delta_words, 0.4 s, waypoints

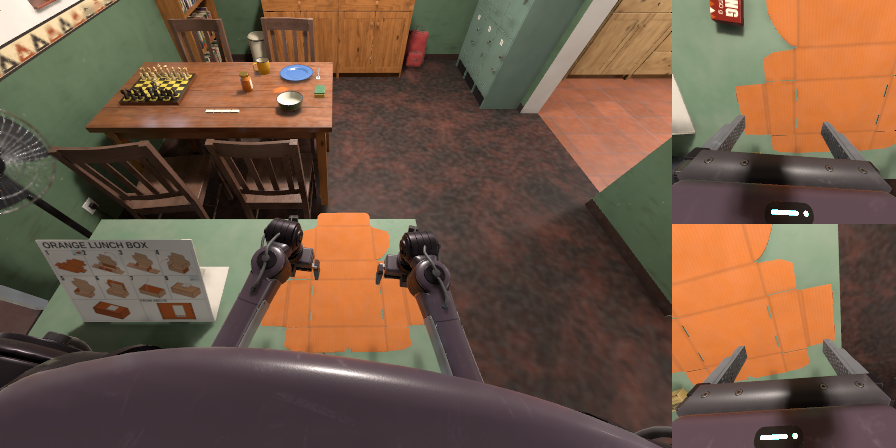R 182 694 270, 0 100 0, 99 0 -12, 110. L -115 686 296, 0 100 0, 99 0 -13, 110. Base. Camera 850, 0 83 56, 100 0 0

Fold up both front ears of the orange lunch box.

R right 31 down 51 near 54 ccw 3 close 40 L left 27 down 53 near 65 ccw 3 close 51 B500500500
